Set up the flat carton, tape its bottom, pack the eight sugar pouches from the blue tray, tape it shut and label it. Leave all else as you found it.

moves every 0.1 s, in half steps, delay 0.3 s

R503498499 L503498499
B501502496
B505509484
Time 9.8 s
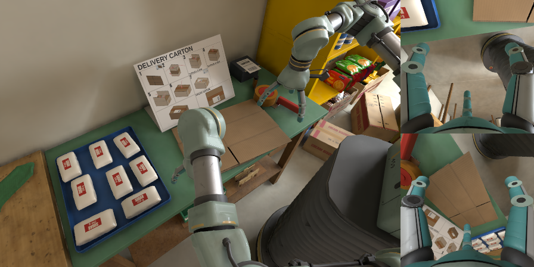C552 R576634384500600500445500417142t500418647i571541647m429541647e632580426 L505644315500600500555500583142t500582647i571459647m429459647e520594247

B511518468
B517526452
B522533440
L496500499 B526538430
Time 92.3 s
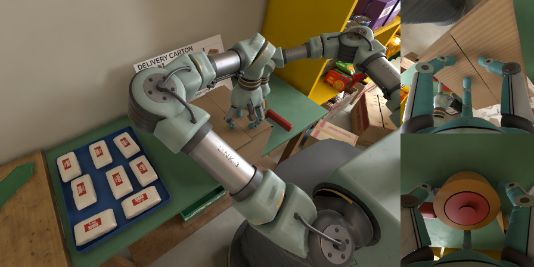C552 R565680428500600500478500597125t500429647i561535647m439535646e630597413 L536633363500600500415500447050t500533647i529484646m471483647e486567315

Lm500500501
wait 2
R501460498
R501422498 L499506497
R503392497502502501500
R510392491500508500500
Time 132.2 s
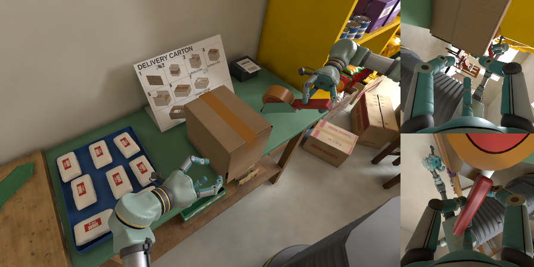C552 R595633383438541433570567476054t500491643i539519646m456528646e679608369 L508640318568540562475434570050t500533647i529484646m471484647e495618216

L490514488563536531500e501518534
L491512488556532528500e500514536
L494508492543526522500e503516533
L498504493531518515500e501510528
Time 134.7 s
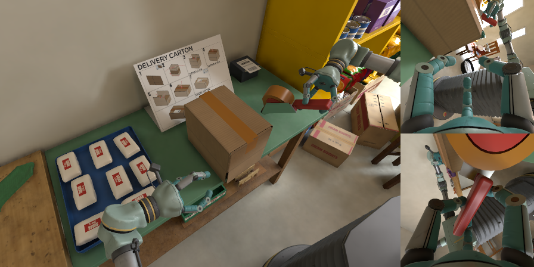C552 R595633382437541433570567476054t500491643i539519646m456528646e680608369 L505644315580525555521403514050t500533647i529484646m471484647e495624223

B550504501
B551504501
B547503500
B540503500
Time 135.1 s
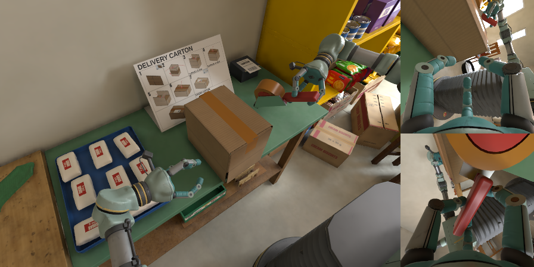C552 R587633394437541433570567476054t500491643i539519646m456528646e671608381 L497645327580525555521403515050t500533647i529484646m471484647e487624235

B531502500
B520501500
hold
hold
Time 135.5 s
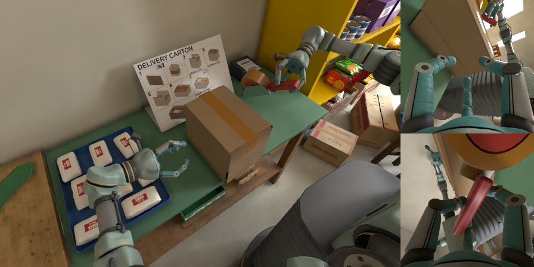C552 R576633410438541433570567476054t500491643i539519646m456528646e662608396 L486645342580525555521403515050t500533647i529484646m471484647e477624249

hold
hold
hold
hold
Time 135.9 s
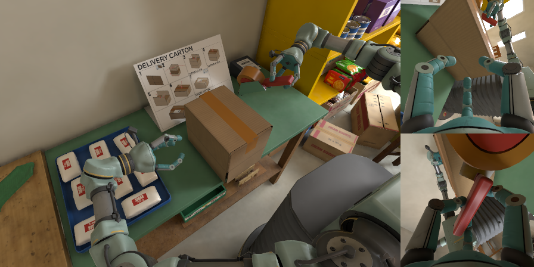C552 R574633414438541433570567476054t500491643i539519646m456528646e660608401 L483644346580525555521403514050t500533647i529484646m471484647e474624253

hold
hold
hold
hold
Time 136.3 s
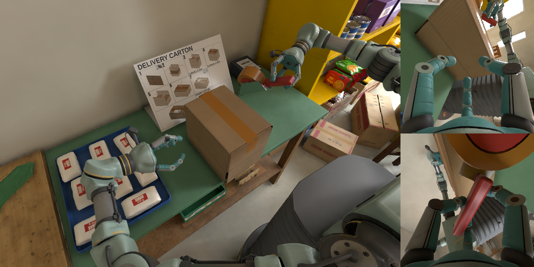C552 R574633414438541433570567476054t500491643i539519646m456528646e659608400 L484645346580525555521403514050t500533647i529484646m471484647e474624254

hold
R510524491513492494500 L530512517508500488500t500501500i501499500m499499500
R516550485524484485500 L554526532517500476500t500505500i504497500m496497500
R523570478535478479500 L574536541522500468500
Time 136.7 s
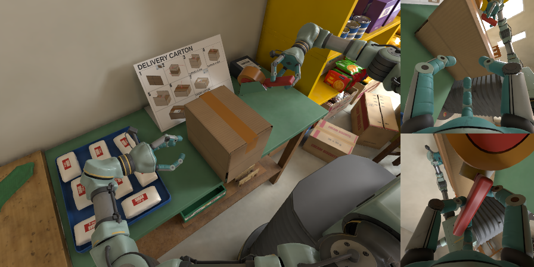C552 R574633414438541433570567476054t500491643i539519646m456528646e659608400 L484644346580525555521403514050t500533647i529484646m471484647e474624253

R523572478540476476500 L573534541522500468500
R524564481542476477500 L556526533518500474500
R523556483544476478500 L541518523511500481500
R522550485546476478500 L524508511
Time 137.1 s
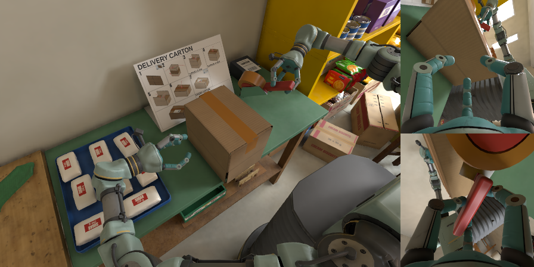C552 R576639412444550434575565486054t500491643i539519646m456528646e658607400 L489647350582515556512401508058t500537647i532481646m469482647e475629255

R521546484548478479500
R521546484548480479500 L506498500
R520546486547480481500
R519548488547482481500
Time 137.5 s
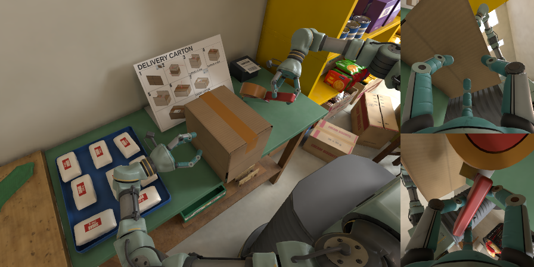C552 R579650410460570441583555509054t500491643i539518647m456528646e658604400 L497651354583500556500400501060t500538647i533481646m468481647e477637258

R519550490549484481500
R517554489551486482500
R517558489551488482500
R516560491550490486500
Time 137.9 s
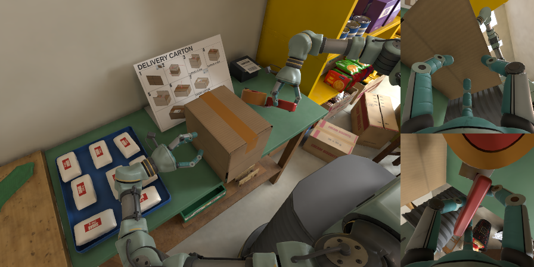C552 R582659408475587456586540530054t500491644i539517646m457529646e659600400 L497651355583500556499400500060t500538647i533481646m468481647e477637258

R513562494549492488500
R512560496546494491500
R510556495543496494500
R508546496536498496500
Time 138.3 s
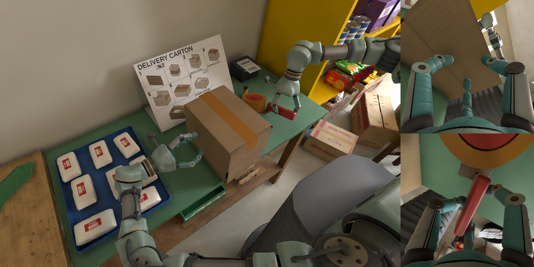C552 R585668407487597479587521545054t500490644i540516646m457530646e660598400 L497651355583500556499400500060t500538647i533481646m468481647e477637258

R506538496528500499500i494481494m504484499
R503526497519500500500
R503516497512500502500
hold
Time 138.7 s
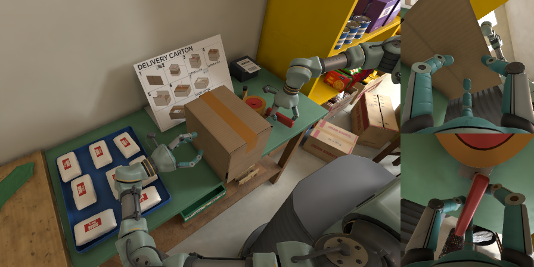C552 R587679408493600504586504550054t500490644i540514646m458531646e658599400 L497651355583500556499400500060t500538647i533481646m468481647e477637258

hold
hold
hold
Rt500504496i506501500m490506500
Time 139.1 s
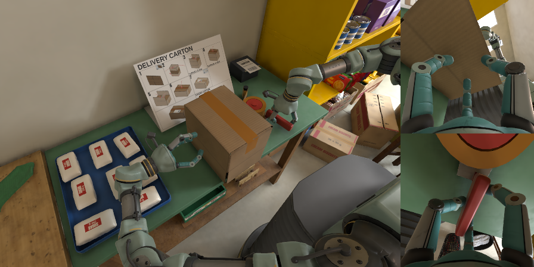C552 R587681408492599510586501551054t500491643i540515646m458531646e658599400 L497651355583500556499400500060t500538647i533481646m468481647e477637258

Rt500492497i515508500m488507499
Rm485508498
Rt500492498i515508499m484507497
R503500499501500498500t500486502i511508499m491503499
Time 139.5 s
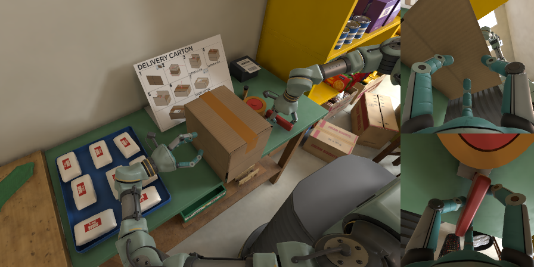C552 R587682408492599510586502551055t500491643i540516646m457532646e658599400 L497651355583500556499400500060t500538647i533481646m468481647e477637258

Rt500484505i506508500m497498502
Rt500488505i503507500m499497502
Ri502506501m498497502
Rt500498502m498496502
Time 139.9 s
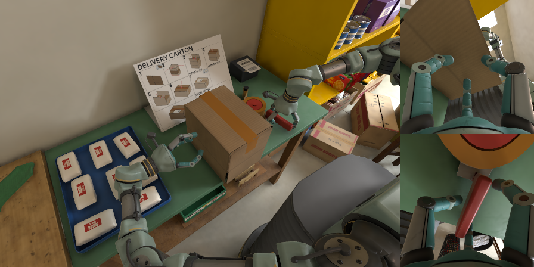C552 R587682408492599511586501551089t500479641i558526646m439541644e658600400 L497651355583500556499400500060t500538647i533481646m468481647e477637258

Rm499495502
Rm500496502
Ri499500500m499499501
Rm498503500
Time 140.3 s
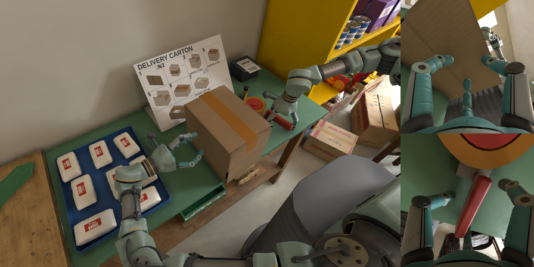C552 R587682408493599511586500551103t500467646i562534647m436538647e657600400 L497651355583500556499400500060t500538647i533481646m468481647e477637258

Rm497506499
Rm497508498
Rm499502499
Ri500501500m501498499
R504498501
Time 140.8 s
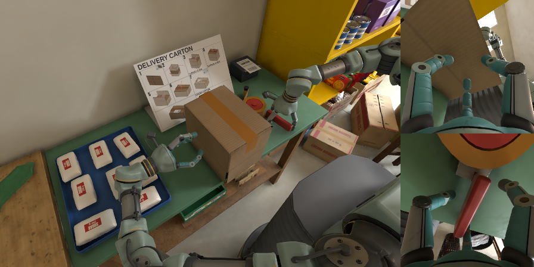C552 R587682408493599511586500551104t500467647i562534647m434538648e657600400 L497651355583500556499400500060t500538647i533481646m468481647e477637258

hold
Rm500499500
hold
hold
R504476499t500495500i493496500m508495500
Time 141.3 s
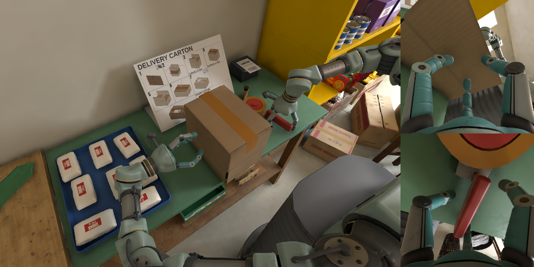C552 R587682408493599511586500551104t500467647i561535647m434539646e657600400 L497651355583500556499400500060t500538647i533481646m468481647e477637258

R508452503i490495500m511493500
R508416503i490495500m510494500
R506396502497500501500t500499500i490495500m510494500
R499392497492498510500i490494500m511494500e520446490
R487404493484498520500i490494500m511494500e532466492
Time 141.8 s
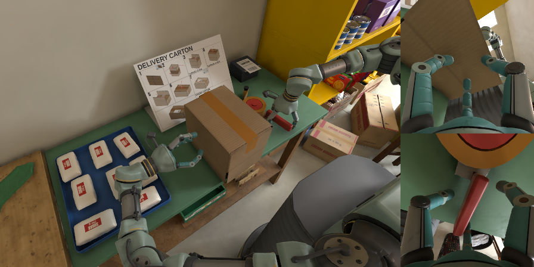C552 R587680408493599511586500551097t500463647i556532647m441534647e658598400 L497651355583500556499400500060t500538647i533481646m468481647e477637258

R477430487475496536500i490494500m511494500
R465454485465494549500i490494500m510494500
R457472483458492559500i496497500m510494500
R454480481456492563500i495497500m504497500
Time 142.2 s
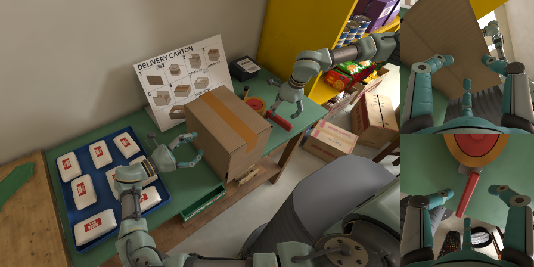C552 R587665408490599508586505551079t500462647i544525647m454527646e662590398 L497651355583500556499400500060t500538647i533481646m468481647e477637258

R452482481454494564500m504497500
R452482479453494566500t500504499i495497499m503498499
R450484480453494566500t500501500i499499500m502499500
R450484480455492567500t500499500
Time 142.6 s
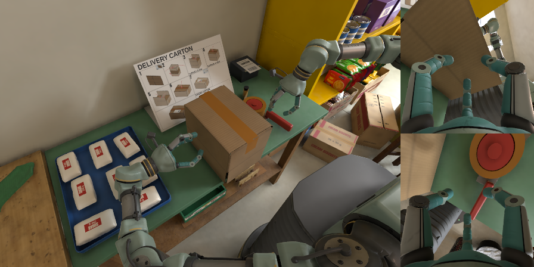C552 R580659405464592487578538550064t500462647i536520647m464521647e671598399 L497651355583500556499400500060t500538647i533481646m468481647e477637258

R450486480455492567500
R449486477455494567500t500499500
R447488477453494566500
R447488477454494564500
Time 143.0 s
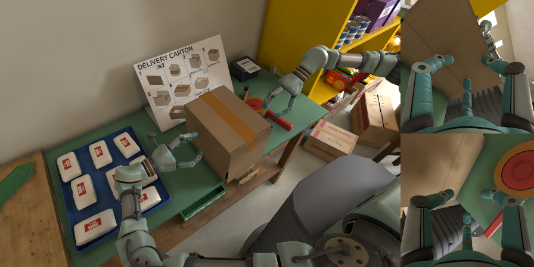C552 R571656401437569465558572538059t500463646i533518647m467519646e675613399 L497651355583500556499400500060t500538647i533481646m468481647e477637258

R452488479458494559500
R458490481462494552500
R468492482473496541500
R477494487479496529500
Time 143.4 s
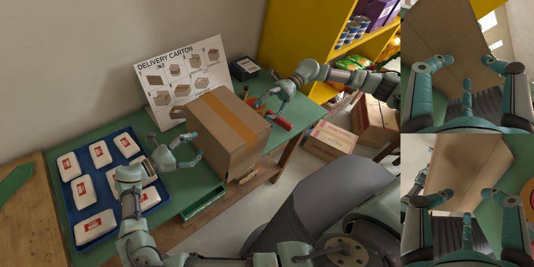C552 R562653397420533449527594519060t500462646i533519647m467519647e673632396 L497651355583500556499400500060t500538647i533481646m468481647e477637258

R488494492490498517500
hold
hold
hold
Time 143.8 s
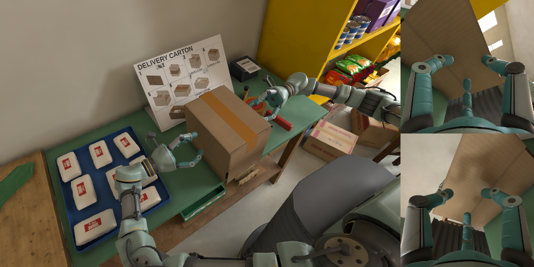C552 R556651395417504444503600502060t500462646i533519647m467519647e666645392 L497651355583500556499400500060t500538647i533481646m468481647e477637258

hold
hold
hold
R501498496
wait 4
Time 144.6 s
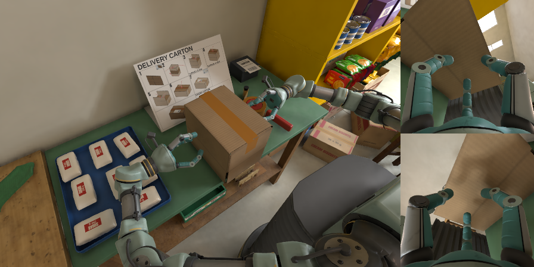C552 R555651394418500443500600500060t500462646i533519647m467519647e665647392 L497651355583500556499400500060t500538647i533481646m468481647e477637258

R478496486 L521496514502500501500
R456496474 L537496526
R449496469 L544496531
R460496475 L536496524
R478492484498502499500 L522490514
